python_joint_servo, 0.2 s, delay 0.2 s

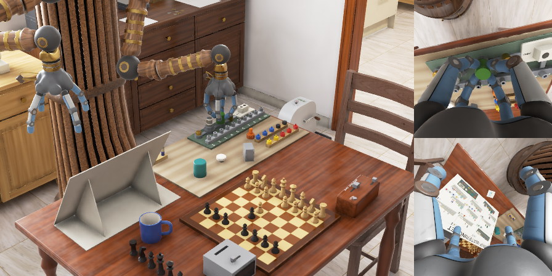R joints 96 78 -90 128 81 -98 -58, 450 -498 1090, 0 0 -100, 0 100 0, 195, tips 0 -110 179, 109 0 179, 0 109 179, -109 0 179. L joints -84 27 107 119 -27 -108 -91, 486 269 823, 0 0 -100, -55 83 0, 31, tips 0 25 178, 24 1 178, -1 -25 178, -25 -1 178. Torso joints 441. Base. Camera 2088 -1455 2042, -61 62 -49, 72 70 -1
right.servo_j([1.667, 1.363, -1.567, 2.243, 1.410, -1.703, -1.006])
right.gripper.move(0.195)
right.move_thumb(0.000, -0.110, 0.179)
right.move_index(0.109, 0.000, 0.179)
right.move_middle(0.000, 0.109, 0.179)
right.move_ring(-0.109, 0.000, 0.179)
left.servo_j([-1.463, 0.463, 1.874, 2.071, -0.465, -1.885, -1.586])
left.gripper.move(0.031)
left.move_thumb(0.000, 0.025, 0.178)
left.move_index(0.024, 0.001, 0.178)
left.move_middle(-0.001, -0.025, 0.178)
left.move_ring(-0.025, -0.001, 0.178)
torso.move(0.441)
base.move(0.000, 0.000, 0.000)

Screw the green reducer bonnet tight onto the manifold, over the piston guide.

right.servo_j([1.668, 1.362, -1.570, 2.242, 1.406, -1.701, -1.007])
left.servo_j([-1.458, 0.454, 1.866, 2.067, -0.455, -1.896, -1.801])
left.gripper.move(0.016)
left.move_thumb(0.000, 0.003, 0.165)
left.move_index(-0.009, -0.001, 0.157)
left.move_middle(0.002, 0.008, 0.157)
left.move_ring(0.007, 0.001, 0.158)
torso.move(0.443)
